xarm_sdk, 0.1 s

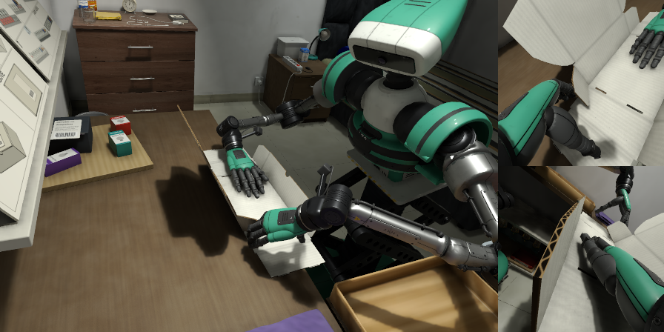R 451 -104 716, -7 35 -93, 0 93 36, 30, tips 56 104 74, 26 144 97, 4 153 103, -18 144 98, -39 123 85. L 490 182 805, -22 -25 -94, -88 48 8, 96, tips 15 12 123, 21 -106 124, 4 -107 125, -13 -107 121, -28 -103 103. Base. Camera 823 692 1402, -34 -75 -56, -93 34 11
right.set_servo_cartesian([451.3, -104.2, 715.8, 159.1, -3.7, -178.4])
right.set_gripper_position(262)
right.move_thumb(55.9, 103.6, 73.9)
right.move_index(26.2, 143.5, 96.9)
right.move_middle(4.4, 152.8, 103.0)
right.move_ring(-17.8, 144.4, 97.8)
right.move_little(-39.5, 123.0, 84.8)
left.set_servo_cartesian([490.1, 182.4, 804.9, 175.4, -18.9, -117.1])
left.set_gripper_position(850)
left.move_thumb(14.7, 11.9, 123.0)
left.move_index(20.9, -105.9, 124.1)
left.move_middle(4.2, -106.8, 125.3)
left.move_ring(-12.6, -107.2, 121.4)
left.move_little(-28.1, -103.2, 102.9)
base.move(0.0, 0.0, 0.0)

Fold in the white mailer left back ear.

right.set_servo_cartesian([451.4, -106.0, 708.7, 161.5, -4.7, -179.1])
right.set_gripper_position(131)
right.move_thumb(55.9, 103.6, 73.8)
right.move_index(26.1, 143.4, 97.0)
right.move_middle(1.4, 145.8, 110.0)
right.move_ring(-19.4, 138.0, 104.3)
right.move_little(-39.4, 123.1, 84.7)
left.set_servo_cartesian([469.2, 156.4, 809.3, 175.1, -16.2, -114.0])
left.move_thumb(14.6, 12.0, 123.0)
left.move_index(20.6, -106.2, 123.5)
left.move_middle(4.3, -106.7, 125.3)
left.move_ring(-12.6, -107.0, 121.4)
left.move_little(-28.4, -104.8, 102.4)
base.move(0.0, 0.1, 0.0)
